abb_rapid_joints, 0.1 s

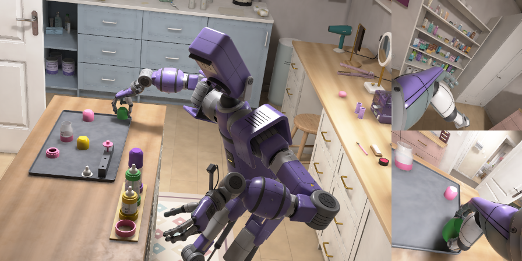R joints 136 132 -109 94 66 -52 16, 190 -702 53, 0 0 -100, 67 -74 0, 46, tips 15 15 124, 24 76 126, 6 77 125, -10 41 58. L joints 2 72 30 132 27 -57 131, 514 382 256, 82 -40 -42, -43 -90 0, 80, tips 15 1 124, 24 -94 126, 7 -95 125, -10 -41 66. Torso joints 438. Base. Camera 1104 1381 1155, -48 -75 -46, -86 49 10
T_ROB_R: MoveAbsJ [136.1,131.8,-109.1,93.7,66.5,-51.6,15.8], vmax, fine, tool0;
T_ROB_R: g_MoveTo 46.5;
T_ROB_R: Set_thumb [15.2,15.4,124.1];
T_ROB_R: Set_index [24.2,76.5,125.6];
T_ROB_R: Set_middle [6.2,77.2,125.3];
T_ROB_R: Set_ring [-9.9,40.7,58.1];
T_ROB_L: MoveAbsJ [1.9,71.9,29.8,132.0,26.9,-57.5,130.8], vmax, fine, tool0;
T_ROB_L: g_MoveTo 80.2;
T_ROB_L: Set_thumb [15.0,0.9,124.2];
T_ROB_L: Set_index [24.0,-94.1,125.6];
T_ROB_L: Set_middle [6.5,-94.6,125.1];
T_ROB_L: Set_ring [-9.8,-40.6,65.7];
Set_torso [438.0];
Set_base [0.0,0.0,0.0];

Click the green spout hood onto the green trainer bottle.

T_ROB_R: MoveAbsJ [134.2,131.7,-103.6,100.4,67.9,-57.0,16.4], vmax, fine, tool0;
T_ROB_R: g_MoveTo 31.6;
T_ROB_R: Set_thumb [15.8,28.0,122.4];
T_ROB_R: Set_index [22.6,70.1,125.1];
T_ROB_R: Set_middle [6.1,70.6,124.0];
T_ROB_R: Set_ring [-9.9,41.5,56.6];
T_ROB_L: MoveAbsJ [1.9,71.9,29.7,131.9,26.9,-57.5,130.9], vmax, fine, tool0;
T_ROB_L: g_MoveTo 80.5;
T_ROB_L: Set_thumb [14.2,0.7,124.1];
T_ROB_L: Set_index [23.9,-94.8,125.8];
T_ROB_L: Set_ring [-9.8,-41.0,65.6];
Set_base [0.0,0.1,0.0];
